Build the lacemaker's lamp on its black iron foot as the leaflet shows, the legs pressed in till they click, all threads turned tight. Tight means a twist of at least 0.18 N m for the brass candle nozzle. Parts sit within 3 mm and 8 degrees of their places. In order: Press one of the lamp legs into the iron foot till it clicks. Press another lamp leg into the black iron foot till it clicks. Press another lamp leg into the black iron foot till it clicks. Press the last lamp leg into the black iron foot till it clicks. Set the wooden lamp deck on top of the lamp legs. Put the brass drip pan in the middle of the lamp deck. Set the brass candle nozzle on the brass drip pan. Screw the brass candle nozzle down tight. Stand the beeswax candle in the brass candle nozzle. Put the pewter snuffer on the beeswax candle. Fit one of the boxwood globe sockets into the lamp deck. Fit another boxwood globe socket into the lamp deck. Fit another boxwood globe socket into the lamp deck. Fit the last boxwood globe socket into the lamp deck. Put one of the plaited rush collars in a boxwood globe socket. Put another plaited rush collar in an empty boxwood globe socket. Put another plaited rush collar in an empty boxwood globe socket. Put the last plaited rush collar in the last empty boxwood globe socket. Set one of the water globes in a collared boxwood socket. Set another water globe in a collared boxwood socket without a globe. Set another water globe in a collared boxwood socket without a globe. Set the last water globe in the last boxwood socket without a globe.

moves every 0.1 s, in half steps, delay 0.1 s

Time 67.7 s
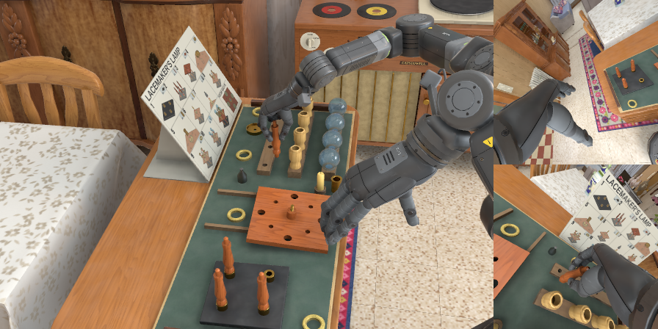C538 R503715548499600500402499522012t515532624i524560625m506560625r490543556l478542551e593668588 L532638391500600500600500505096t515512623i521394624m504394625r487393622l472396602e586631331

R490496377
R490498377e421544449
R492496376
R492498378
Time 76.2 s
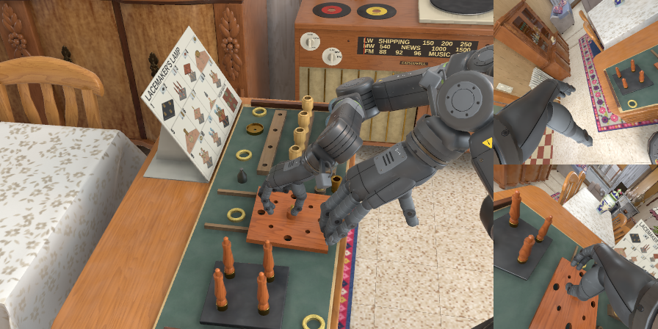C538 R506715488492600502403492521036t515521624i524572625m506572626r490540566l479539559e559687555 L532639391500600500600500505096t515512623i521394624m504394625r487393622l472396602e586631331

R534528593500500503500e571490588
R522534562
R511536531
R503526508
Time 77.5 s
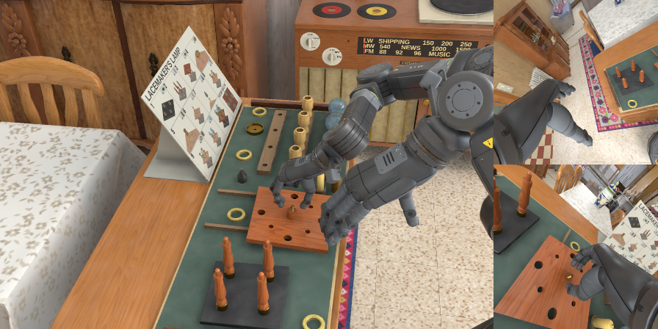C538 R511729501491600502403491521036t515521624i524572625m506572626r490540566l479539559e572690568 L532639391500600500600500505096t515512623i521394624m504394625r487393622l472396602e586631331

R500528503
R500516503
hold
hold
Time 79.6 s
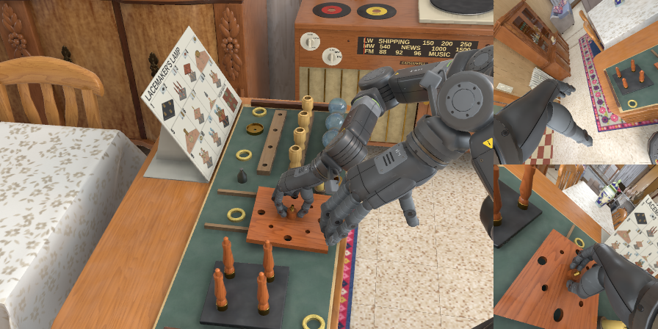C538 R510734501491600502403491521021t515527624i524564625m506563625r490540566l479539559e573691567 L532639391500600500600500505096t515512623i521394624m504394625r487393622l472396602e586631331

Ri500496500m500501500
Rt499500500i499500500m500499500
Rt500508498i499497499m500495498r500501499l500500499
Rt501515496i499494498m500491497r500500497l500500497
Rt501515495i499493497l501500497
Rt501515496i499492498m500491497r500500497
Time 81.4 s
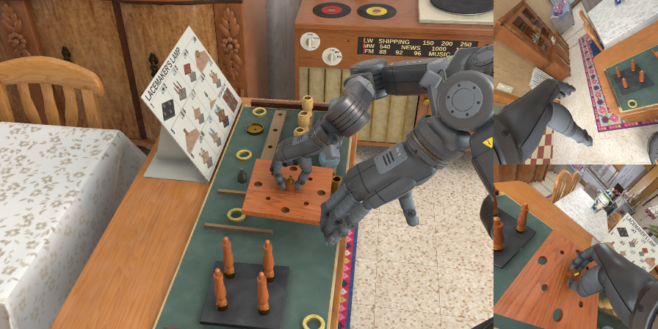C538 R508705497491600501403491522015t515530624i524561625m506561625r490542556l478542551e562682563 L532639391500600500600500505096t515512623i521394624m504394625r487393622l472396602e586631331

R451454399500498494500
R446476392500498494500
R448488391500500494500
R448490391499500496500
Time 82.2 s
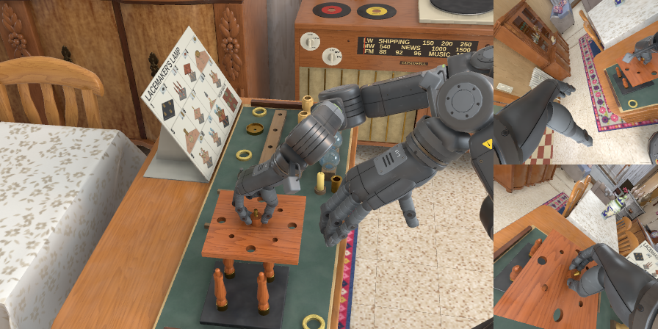C538 R488699455499600501402499521015t516531624i524561625m506561625r490543556l478542551e540674521 L532639390500600500600500505096t515512623i521394624m504394625r487393622l472396602e586631331

R466510435e490476434
R483520466
R493518493499500501500
hold
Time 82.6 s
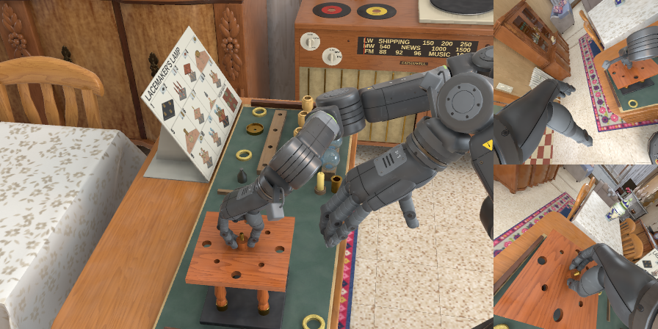C538 R483702445500600501402500521015t516531624i524561625m506561625r490543556l478542551e539671511 L532639390500600500600500505096t515512623i521394624m504394625r487393622l472396602e586631331

hold
hold
R503496500
hold
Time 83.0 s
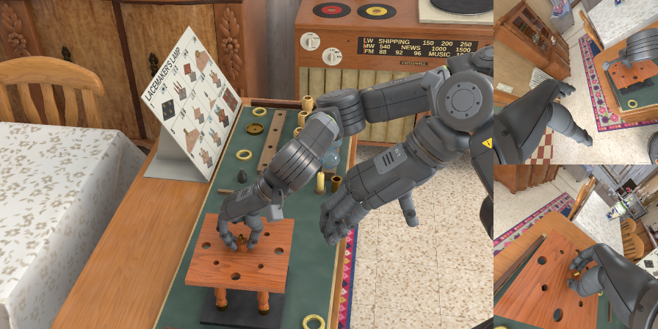C538 R483702446500600501402500521015t516531624i524561625m506561625r490543556l478542551e539671511 L532639390500600500600500505096t515512623i521394624m504394625r487393622l472396602e586631331

hold
R503496503
R504496504
hold
hold
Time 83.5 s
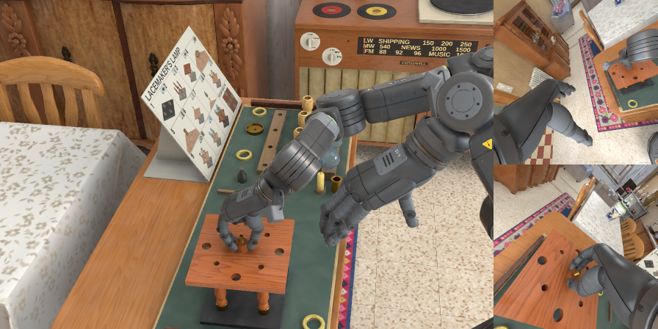C538 R483702446500600501402499521015t516531624i524561625m506561625r490543556l478542551e539672512 L532639390500600500600500505096t515512623i521394624m504394625r487393622l472396602e586631331

hold
R501498501
R501502501
hold
hold
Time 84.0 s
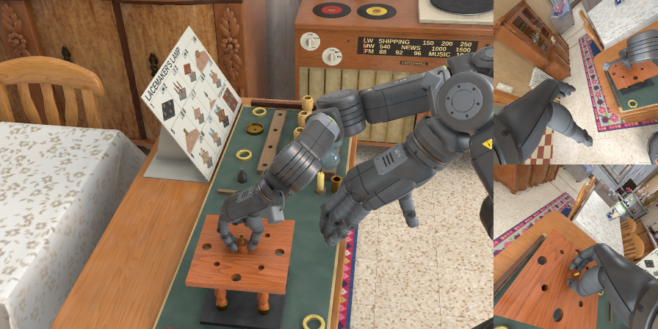C538 R483703446500600501402500521015t516531624i524561625m506561625r490543556l478542551e539672512 L532639390500600500600500505096t515512623i521394624m504394625r487393622l472396602e586631331

R501500501
R501506501
R503510503
R503512503
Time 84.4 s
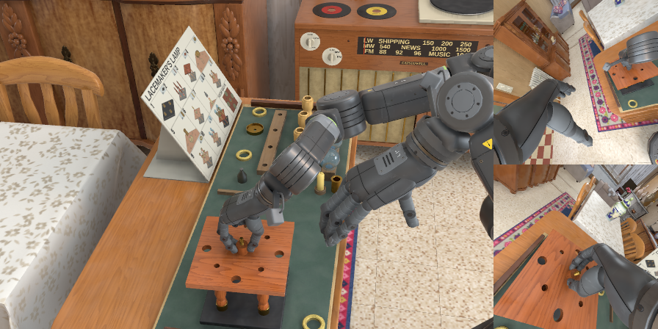C538 R483704445500600501402499521015t516531624i524561625m506561625r490543556l478542551e539673512 L532639390500600500600500505096t515512623i521394624m504394625r487393622l472396602e586631331

R503516503
R503516503
R503510503
hold
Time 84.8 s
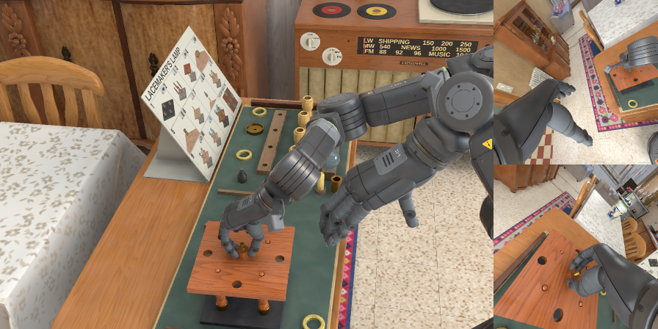C538 R483708446500600501402499521015t516531624i524561625m506561625r490543556l478542551e540675512 L532639390500600500600500505096t515512623i521394624m504394625r487393622l472396602e586631331

hold
R501500501t501511497i499495499m500494498
Rt500499500i500499500m500499500
Ri500501500m500501500
Rt500499500i500502500m500502500
Rt500499500i500503500m500502500
Rt500498500i500503500m500503500
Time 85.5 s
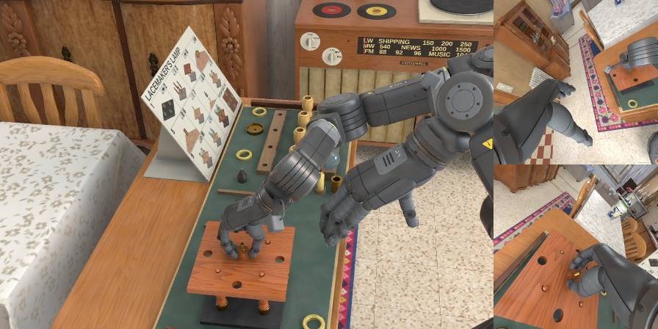C538 R483708445500600501402499521020t516528624i524563625m506564626r490543556l478542551e540675512 L532639390500600500600500505096t515512623i521394624m504394625r487393622l472396602e586631331

Rt500492500i500508500m500510500r500499504l500499503
Rt500487500i500513500m500514500
Rt500483500i500517500m500517500r500498507l501498506
Rt500487500i500515500m500513500r500500504l500499503
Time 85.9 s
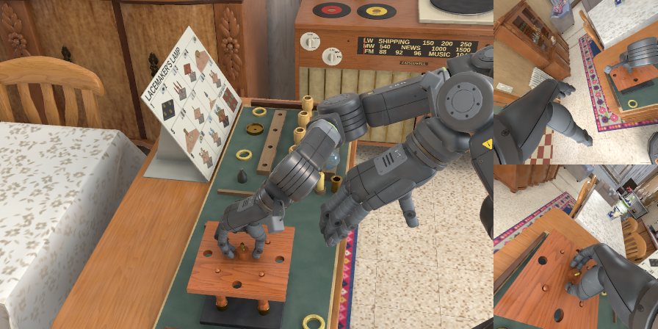C538 R483708445500600501402499521046t515516624i524576625m506578626r490542560l478540554e540675512 L532639390500600500600500505096t515512623i521394624m504394625r487393622l472396602e586631331

Rr500501503l500500503
Rr500500502l500500502
Rr500500502
hold
Rr500499501l501500501
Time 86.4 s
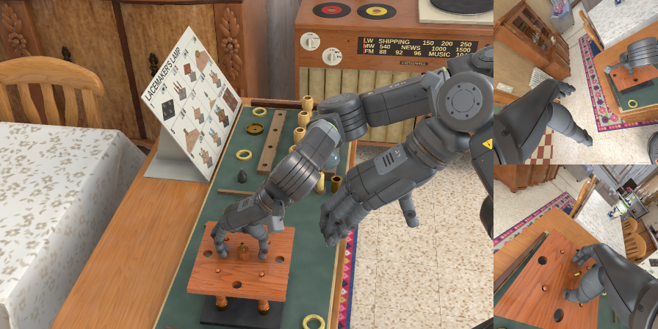C538 R483708445500600501402499521062t515508624i524585625m506585626r490541565l478540559e540675512 L532639390500600500600500505096t515512623i521394624m504394625r487393622l472396602e586631331

Rr500499501
R503486503
R503468503r500499501l500499501
R503460517500502500500
R504468544500508500500
R504488578500514500500e503500557
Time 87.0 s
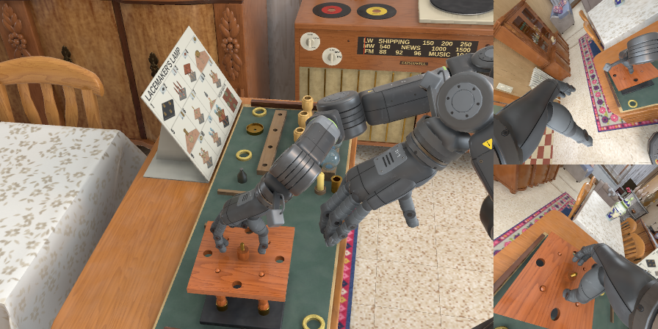C538 R483703447500600501402499522062t515508624i524585625m506585626r490540566l478539560e539673514 L532639390500600500600500505096t515512623i521394624m504394625r487393622l472396602e586631331

R505506605500520500500e508508576
R507518617500522500500
R507522623500524500500
R507518620500522500500
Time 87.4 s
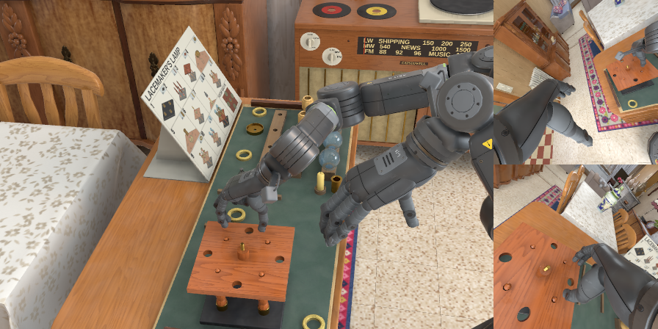C538 R484704467499600501406499534062t515508624i524585625m506585626r490540566l478539560e542676530 L532639391500600500600500505096t515512623i521394624m504394625r487393622l472396602e586631331

R507520620500522500500
R507520620500522500500e532508581
R505520622500524500500e537504579
R507520620501524499500e538502572
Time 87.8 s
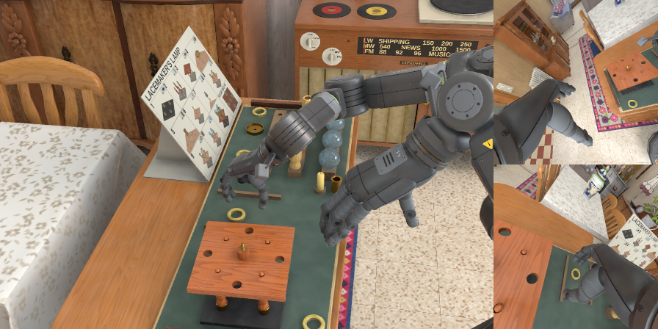C538 R484709490499600500412499548062t515508624i524585625m506585626r490540566l478539560e549678546 L532639390500600500600500505096t515512623i521394624m504394625r487393622l472396602e586631331

R507520620500524500500e541504569
R507520620500524500500e544502567
R507520620500522500500
R507518620500522500500
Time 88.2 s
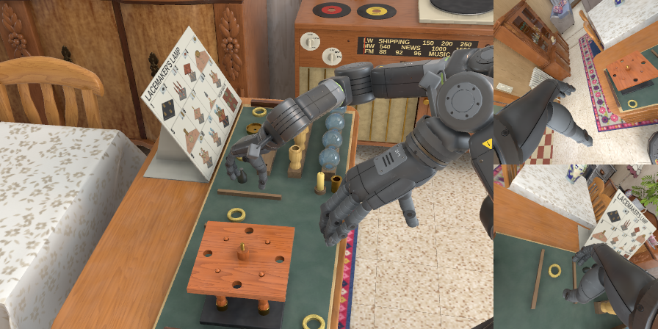C538 R485713513499600500421499562062t515508624i524585625m506585626r490540566l478539560e557678559 L532639391500600500600500505096t515512623i521394624m504394625r487393622l472396602e586631331

R507522620500522500500
R507520620500524500500
R507520620500524500500e542492545
R505518619500524500500e540486543
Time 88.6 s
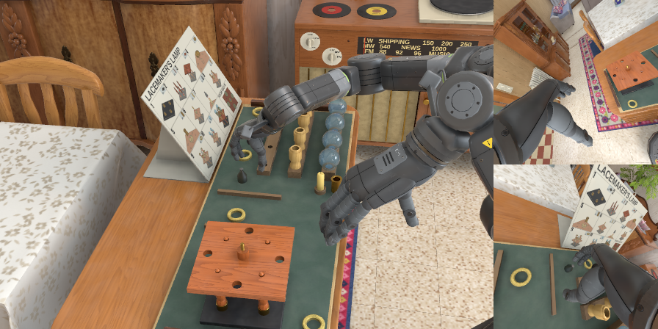C538 R486717537500600500432500573062t515508624i524585625m506585626r490540566l478539560e566678569 L532639391500600500600500505096t515512623i521394624m504394625r487393622l472396602e586631331

R507520620500522500500
R508520619500522500500
R507520620500524500500
R505518619500524500500
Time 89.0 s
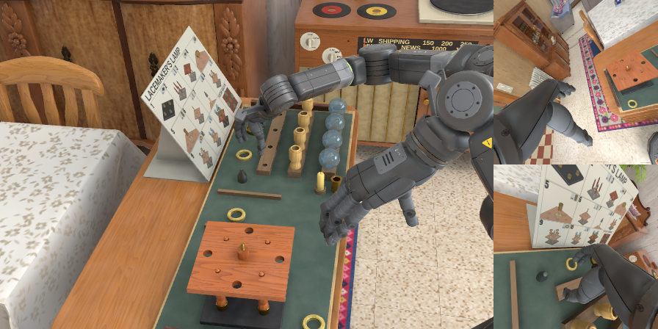C538 R487722560500600500443500582062t515508624i524585625m506585626r490540566l478539560e573676576 L532639391500600500600500505096t515512623i521394624m504394625r487393622l472396602e586631331

R507520617500522500500
R507518617501522501500
R507520617501524501500e510490510
R507522615501524501500
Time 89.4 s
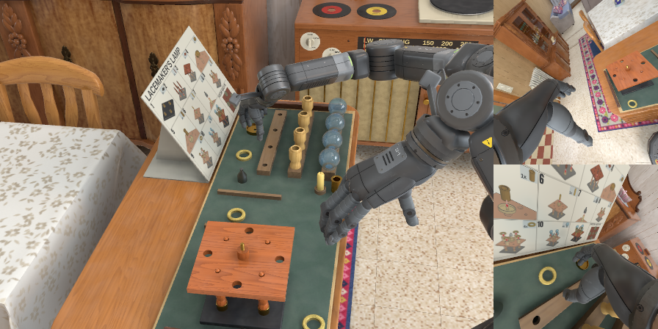C538 R488726583500600500457500590062t515508624i524585625m506585626r490540566l478539560e577675578 L532639391500600500600500505096t515512623i521394624m504394625r487393622l472396602e586631331

R505524605501522501500
R505530579500516500500
R503534542
R501530513
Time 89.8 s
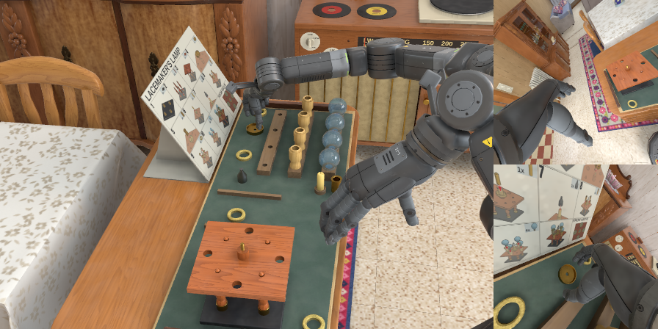C538 R489732602500600499469501595062t515508624i524585625m506585626r490540566l478539560e576676578 L532639391500600500600500505096t515512623i521394624m504394625r487393622l472396602e586631331

R503516500
hold
R501496499501500501500
R501496499
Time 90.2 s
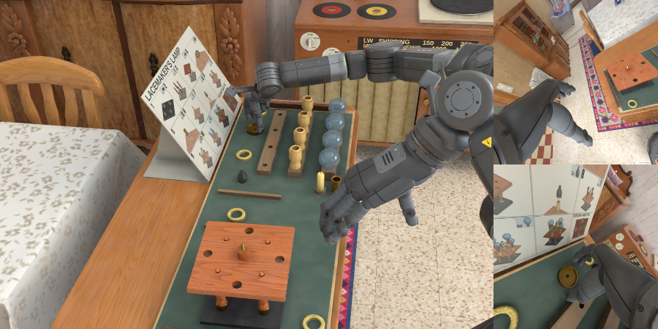C538 R489735603500600499469501595062t515508624i524585625m506585626r490540566l478539560e576677577 L532639391500600500600500505096t515512623i521394624m504394625r487393622l472396602e586631331

R501498499
R500508497
R499518499503502500500
R500526497
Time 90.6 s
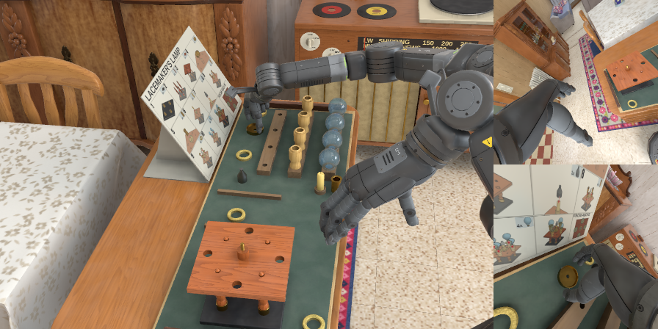C538 R489737603500600500470500595062t515508624i524585625m506585626r490540566l478539560e575677577 L532639391500600500600500505096t515512623i521394624m504394625r487393622l472396602e586631331

R501524499
R503514500
hold
Rm500501500
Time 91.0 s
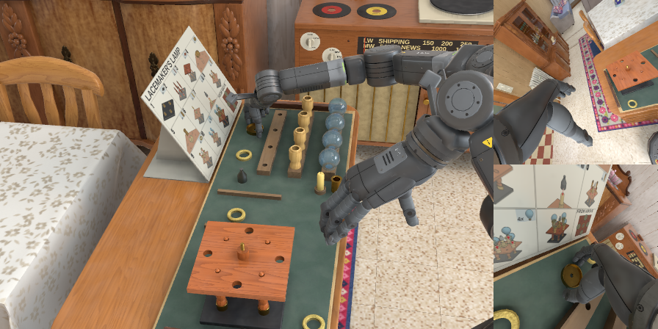C538 R489740603500600501470499595062t515508624i524585625m506585625r490540566l478539560e575679576 L532639391500600500600500505096t515512623i521394624m504394625r487393622l472396602e586631331

Rt499500500
hold
R500500500
R500498500m500501500
R499496499
hold
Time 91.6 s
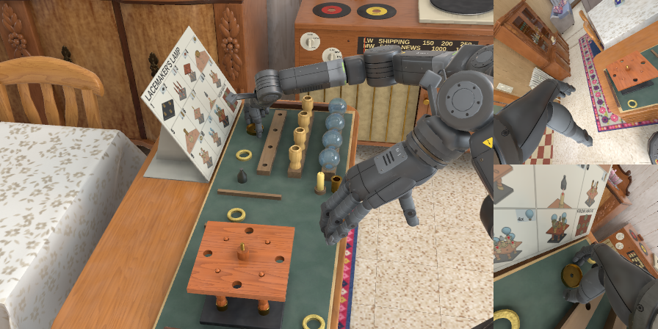C538 R488740603500600501470499595062t515508624i524585625m506585625r490540566l478539560e575679576 L532639391500600500600500505096t515512623i521394624m504394625r487393622l472396602e586631331

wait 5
R500496497
hold
hold
hold
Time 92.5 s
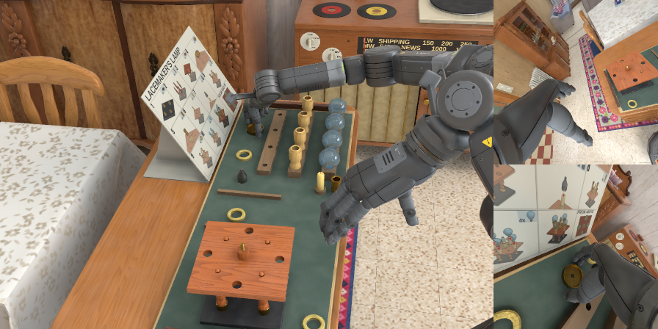C538 R488740603500600501470499595062t515508624i524585625m506586625r490540566l478539560e574679575 L532639391500600500600500505096t515512623i521394624m504394625r487393622l472396602e586631331

Rt500503500i499497500m500497500
Rt500505500i499495500m500495500
Ri500495500m500495500
Rt500505500i500495500m500495500
Rt500504500i500495500m500495500
Rt500504500i500495500m500495500
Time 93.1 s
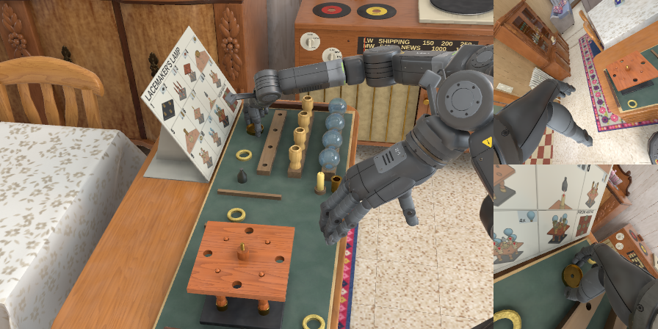C538 R488740603500600501470499595051t515514624i524579625m506580625r490540566l478539560e574679575 L532639391500600500600500505096t515512623i521394624m504394625r487393622l472396602e586631331

Rt500499500i500495500m500495500
Rt500503500i500499500m500499500
Rt501509499i500498500m500497499r500501498l501501498
Rt501516498i499496499m500496499r500500497
Rt501516498i499495499m500495498l501501497
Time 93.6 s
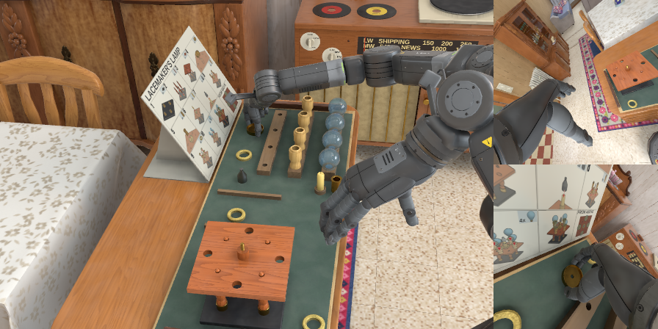C538 R488740603500600501470499595047t515515624i524576626m506577625r490540565l479539559e574679575 L532639391500600500600500505096t515512623i521394624m504394625r487393622l472396602e586631331

Rt501516498i499492499m500492498r500500497
Rt501515498r500500497l501500498
Rl500500498
Rr500500497l500500498
hold
